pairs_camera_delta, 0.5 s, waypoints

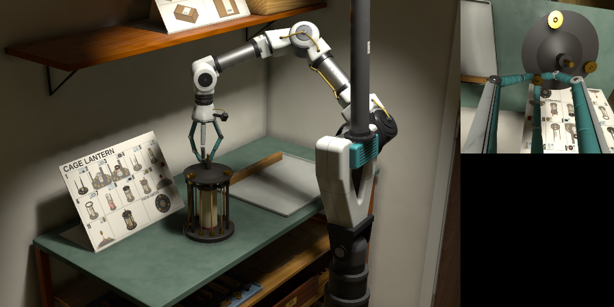R -85 22 2215, 0 92 39, -90 17 -40, 18, tips 0 -15 199, 13 8 199, -14 8 199. Base. Camera 1108, 0 -92 -38

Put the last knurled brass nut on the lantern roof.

position x=+0 y=+0 z=+1 rotation rx=-0.2 ry=-39.3 rz=-16.3 grip=+6 thumb thumb_x=+0 thumb_y=-3 thumb_z=+0 index index_x=+3 index_y=+1 index_z=+0 middle middle_x=-2 middle_y=+1 middle_z=+1 | base forward=+0 left=+0 turn_left=+0.0
